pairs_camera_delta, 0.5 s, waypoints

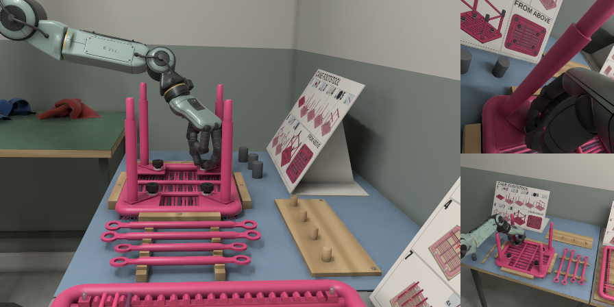R -66 16 1128, -3 96 27, 84 17 -52, 17, tips 18 38 148, 32 75 150, 8 74 149, -13 49 74. Base. Camera 372, 3 -96 -27

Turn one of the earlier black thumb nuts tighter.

position x=+1 y=-1 z=+0 rotation rx=-1.2 ry=+29.7 rz=+8.2 grip=-15 thumb thumb_x=+6 thumb_y=+36 thumb_z=-16 index index_x=-4 index_y=-19 index_z=-7 middle middle_x=-1 middle_y=-17 middle_z=-8 ring ring_x=+0 ring_y=+2 ring_z=-6 | base forward=+0 left=+0 turn_left=+0.0
